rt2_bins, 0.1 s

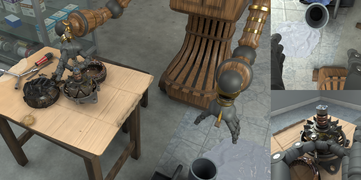R 666 -311 601, 59 76 -28, 79 -62 0, 0, tips 0 -10 129, 23 84 143, 0 5 131, -23 87 142. L 579 237 456, 0 0 -100, 0 -100 0, 126, tips 0 76 145, 23 -74 147, 0 -74 147, -23 -74 147. Camera 1271 288 1242, -64 -37 -68, -48 88 -2

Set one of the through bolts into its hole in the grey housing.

0 128 128 127 128 128 128 254 128 128 128 128 128 128 128 128 128 128 128 128 128 128 128 128 128 128 0 128 128 128 128 128 128 128 128 128 128 128 128
